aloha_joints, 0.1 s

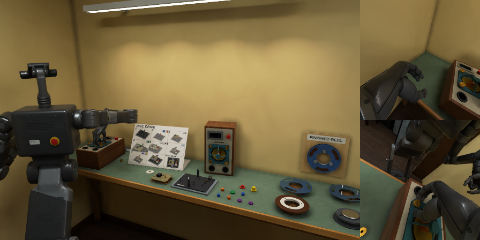R joints 77 39 -87 80 117 -90 -102, 422 -174 158, 1 1 -100, -78 62 0, 27, tips 15 26 124, 24 68 125, 6 68 126, -10 40 66, -22 39 59. L joints 5 24 -10 138 25 -79 67, 404 130 221, 25 -66 -71, -94 -35 0, 29, tips 15 -25 124, 24 -68 125, 6 -69 126, -10 -40 66, -21 -39 60. Torso joints 368. Base. Camera -1505 -610 836, 96 -7 -26, -8 -100 -2
[0.090, 0.410, -0.166, 2.415, 0.441, -1.381, 1.168, 0.30, 0.015, -0.025, 0.124, 0.024, -0.068, 0.125, 0.006, -0.069, 0.126, -0.010, -0.040, 0.066, -0.021, -0.039, 0.060, 1.352, 0.677, -1.514, 1.397, 2.050, -1.574, -1.783, 0.28, 0.015, 0.026, 0.124, 0.024, 0.068, 0.125, 0.006, 0.068, 0.126, -0.010, 0.040, 0.066, -0.022, 0.039, 0.059, 0.368, 0.000, 0.000, 0.000]

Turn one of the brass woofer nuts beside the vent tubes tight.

[0.091, 0.410, -0.166, 2.416, 0.442, -1.383, 1.168, 0.30, 0.015, -0.024, 0.124, 0.024, -0.068, 0.125, 0.006, -0.069, 0.126, -0.010, -0.040, 0.066, -0.021, -0.039, 0.060, 1.358, 0.633, -1.524, 1.363, 2.024, -1.650, -1.888, 0.19, 0.015, 0.030, 0.124, 0.023, 0.063, 0.125, 0.006, 0.062, 0.126, -0.010, 0.040, 0.066, -0.021, 0.039, 0.058, 0.368, 0.000, 0.000, 0.000]
